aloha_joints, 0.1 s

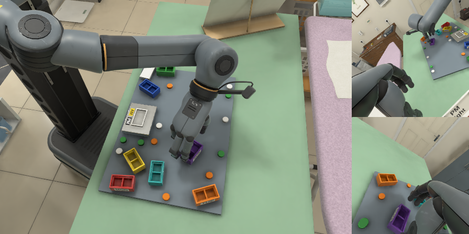R joints 70 12 -73 47 53 -106 143, 654 -112 69, -1 0 -100, -10 -100 0, 73, tips 17 2 123, 28 91 125, 6 91 125, -13 40 67. L joints 46 79 -35 95 103 -70 -29, 602 341 253, -4 5 -100, -62 79 7, 49, tips 17 -14 124, 27 -80 125, 6 -80 124, -13 -40 66. Torso joints 727. Base. Camera 800 -404 674, -30 46 -83, 86 52 -2
[0.810, 1.377, -0.607, 1.655, 1.801, -1.217, -0.507, 0.51, 0.017, -0.014, 0.124, 0.027, -0.080, 0.125, 0.006, -0.080, 0.124, -0.013, -0.040, 0.066, 1.217, 0.218, -1.281, 0.827, 0.920, -1.858, 2.492, 0.76, 0.017, 0.002, 0.123, 0.028, 0.091, 0.125, 0.006, 0.091, 0.125, -0.013, 0.040, 0.067, 0.727, 0.000, 0.000, 0.000]

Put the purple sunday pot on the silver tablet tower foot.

[0.748, 1.377, -0.626, 1.800, 1.743, -1.097, -0.399, 0.51, 0.017, -0.015, 0.124, 0.027, -0.079, 0.124, 0.006, -0.079, 0.125, -0.013, -0.040, 0.067, 1.217, 0.216, -1.281, 0.824, 0.920, -1.856, 2.492, 0.76, 0.017, 0.002, 0.124, 0.028, 0.091, 0.125, 0.006, 0.091, 0.125, -0.013, 0.040, 0.067, 0.728, 0.000, 0.000, 0.000]
